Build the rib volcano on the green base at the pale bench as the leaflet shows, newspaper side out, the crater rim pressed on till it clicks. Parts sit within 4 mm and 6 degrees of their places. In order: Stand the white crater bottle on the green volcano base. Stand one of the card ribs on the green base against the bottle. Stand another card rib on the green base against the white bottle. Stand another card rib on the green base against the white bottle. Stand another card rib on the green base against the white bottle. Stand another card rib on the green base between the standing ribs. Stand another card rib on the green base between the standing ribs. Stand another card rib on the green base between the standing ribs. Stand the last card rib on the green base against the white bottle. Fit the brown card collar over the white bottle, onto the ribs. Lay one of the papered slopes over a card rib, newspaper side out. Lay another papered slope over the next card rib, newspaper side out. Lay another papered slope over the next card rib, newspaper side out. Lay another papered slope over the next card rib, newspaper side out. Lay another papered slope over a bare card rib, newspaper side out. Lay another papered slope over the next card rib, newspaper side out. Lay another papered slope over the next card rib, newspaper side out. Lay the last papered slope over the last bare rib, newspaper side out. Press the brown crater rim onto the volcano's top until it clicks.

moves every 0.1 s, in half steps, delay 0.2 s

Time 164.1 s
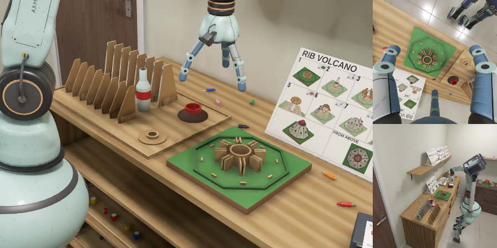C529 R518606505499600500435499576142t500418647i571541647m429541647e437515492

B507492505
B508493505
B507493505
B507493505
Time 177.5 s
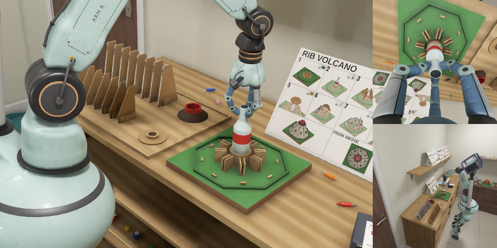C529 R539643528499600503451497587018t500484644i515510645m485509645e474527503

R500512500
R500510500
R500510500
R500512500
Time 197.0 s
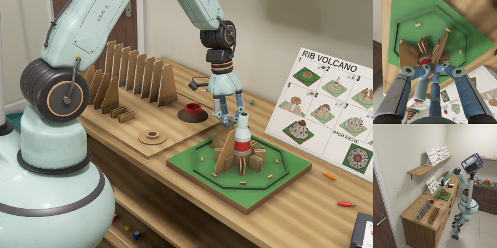C529 R530656538516598485571499571000t500491645i505505645m496504645e472530514

Rt500510495i488492492m512492492
R500500502t500499500i501500500m499500500
R498496502t500497500i502501500m498501500
R494480506t500496500i504502500m496502500
R487464513500498500500t500489500i510505500m489505500
R470458524500490502500t500488500
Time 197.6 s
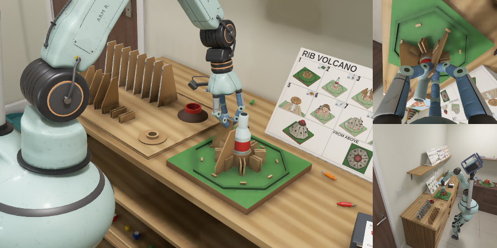C529 R529654538516598485571499571006t500487646i508506646m493506646e471529513

R453462539500482502500t500494501i508503501m492504501
R432472557502474504500m496502501
R415482570502466506500t500502500
R406488576500462506500t500501500
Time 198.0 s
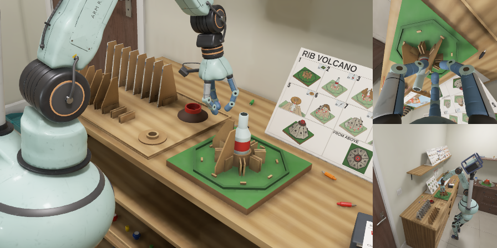C529 R519646547517598488561499580026t500477647i517510646m483511646e462525512

R402492579502460504500m499500500
R400494583502458504500
R400496583502458504500
R400498581502458504500
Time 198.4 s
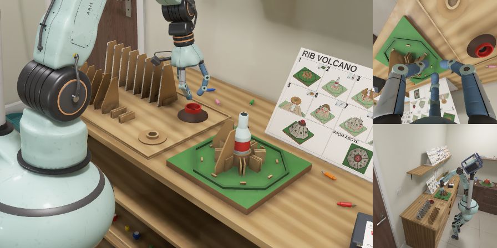C529 R498644565517598493534501594026t500478647i518510647m482511647e454523515

R400498581502458504500
R398498585502458504500
R398500585502458502500
R400502581502458502500
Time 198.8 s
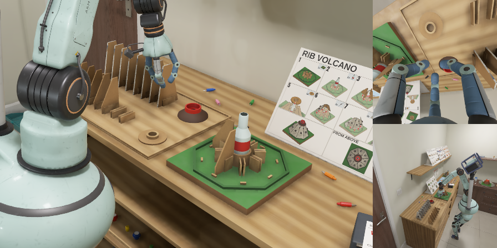C529 R476643583516599499503501600026t500478647i518510647m482511647e447523521

R400502581502458502500
R400502583502460500500
R400502583504460500500
R400504581504458498500
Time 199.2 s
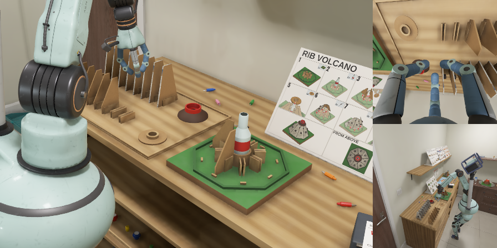C529 R454644601516599505472500596026t500478647i518510647m482511647e440527531

R400506581502458498500
R406508578502460498500
R415510570502464498500
R428514559502470498500
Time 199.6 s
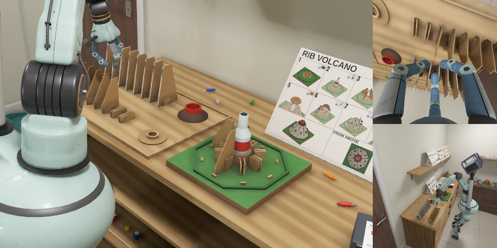C529 R433645619515598510444500583026t500478647i518510647m482511647e431534541

R445520546502478498500
R468528528502486498500
R489532509
R500522502
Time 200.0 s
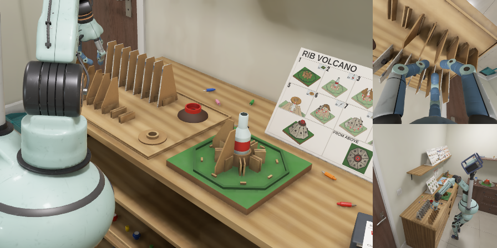C529 R421649629515598514430501571026t500478647i518510647m482511647e425541548

hold
hold
hold
hold
R502514502t500505500i496498500m504497500
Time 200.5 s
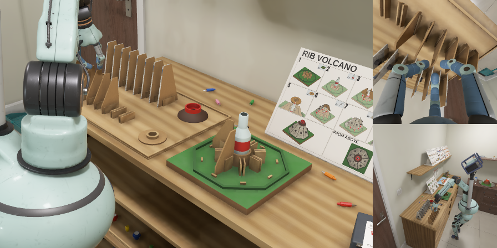C529 R421652629515598514430500571026t500478647i518510647m482511647e425542549

R502530502502500500500
R502534502t500505500i496497500m505497500
R502530500t500505500i496497500m505497500
R500524500t500505500i496497500m505497500
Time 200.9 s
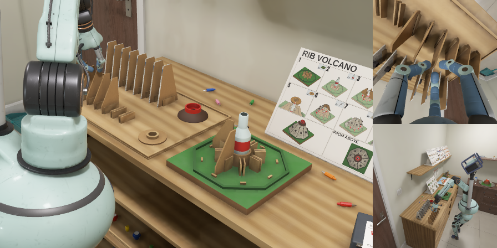C529 R421657630515598515430500571017t500483647i515508647m485508647e425544551

R500514500t500505500i495498500m505497500
R500506500t500505500i495498500m505497500
Rt500501500i495497500m501500500
R500502500t500500499i495497499
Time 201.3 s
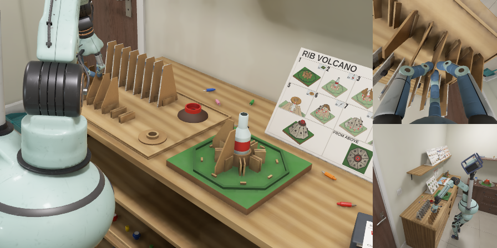C529 R421660630515598515430500571007t500488647i510506647m490506647e425546553

R500500500t500502499m502498499
R500488500t500517491i482489487m520488487
R500470500t500530480i468481469m534480469
R500452500t500537470i461476453m540476454
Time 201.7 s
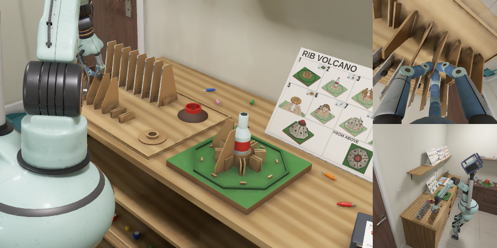C529 R421659630515598515430500571002t500489647i506505646m493505646e425545552

R502436498t500536471i462477454
R506420494500504502500t500535472i463477455
R511406491500508502500
R525398482500518504500
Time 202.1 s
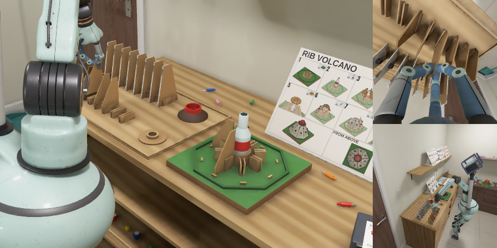C529 R422646629515598515430499572000t500492645i504505645m495505645e426539546

R540396473499528508500
R559402460499540510500
R574418449501550510500
R586440440501558512500
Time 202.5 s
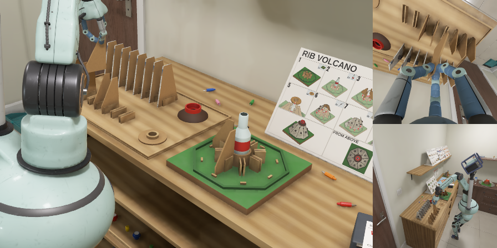C529 R430623623512598513447495585000t500492645i504505645m495505645e431529535

R595458432499566514500
R601476429497570514500
R603490429497570512500
R601500429497570512500
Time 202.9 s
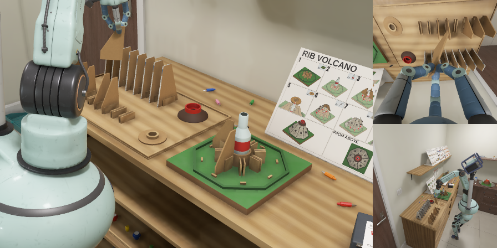C529 R450613609508599509493492599000t500492645i504505645m495505645e439522521

R599508429495570510500
R601514429493570510500
R601520431493568508500
R601524431494570506500
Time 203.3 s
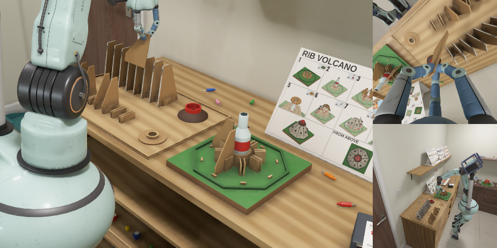C529 R472614593502600503546496589000t500492645i504505645m495505645e445520514

R601526431494570506500
R599528429492568505500
R599528431490568503500
R601528431488570501500
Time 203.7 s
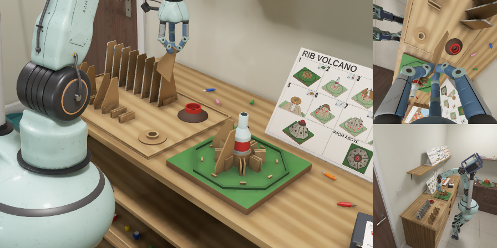C529 R494620577497600499585504553000t500492645i504505645m495505645e452521512

R601528431488570501500
R599528429488568501500
R599530429488568499500
R599532431486568499500
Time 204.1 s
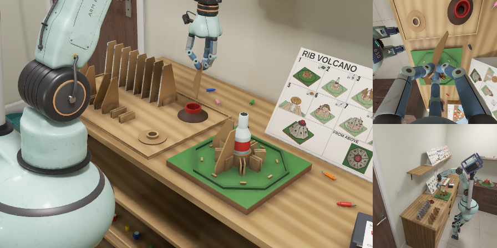C529 R516626561492599493600509502000t500492645i504505645m495505645e463525513

R597532433486568499500
R593532436486562497500
R582532442486556495500
R567532453488546495500
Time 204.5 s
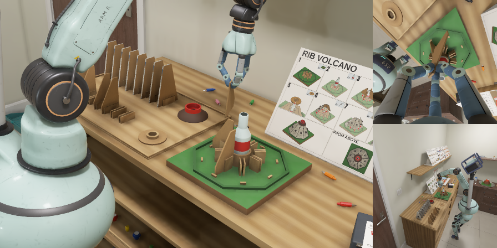C529 R537633546486598488587506452000t500492645i504505645m495505645e478533513

R555530464490536497500
R531532480494520498500
R513532493498508498500
R502520498
